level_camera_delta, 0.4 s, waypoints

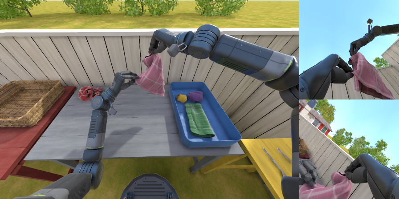R 11 170 477, -45 74 49, -50 -67 55, 0, tips 14 43 124, 21 50 126, 4 50 126, -12 47 122, -27 49 110. L -69 290 446, 81 10 57, -7 100 -7, 0, tips 15 -43 124, 22 -50 126, 6 -49 126, -12 -47 122, -27 -49 110. Base. Head 0 43. Camera 1383, 0 71 70, 100 0 0

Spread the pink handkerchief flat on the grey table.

R505512501500504500500t506534481i498479489m501489494r500500500l500500500 L483489500484486514500t505465481i497522490m499512493r500500500l500500500 B500500500
